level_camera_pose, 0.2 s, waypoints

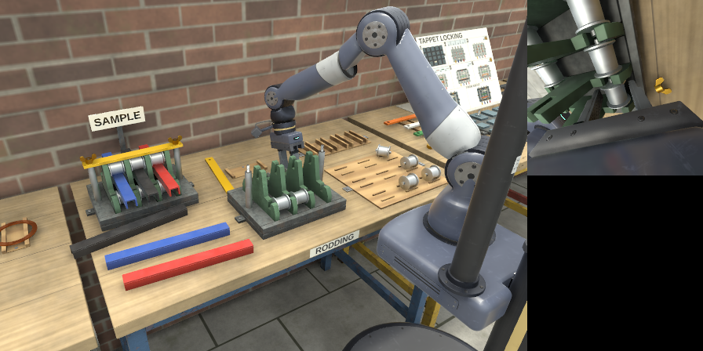R 80 574 1029, 16 95 -25, -48 30 83, 50. Base. Camera 633, 0 50 87, 100 0 0
R520644507516595475452530583050 B500500500

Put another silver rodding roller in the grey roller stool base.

R519636509515596475452530583050
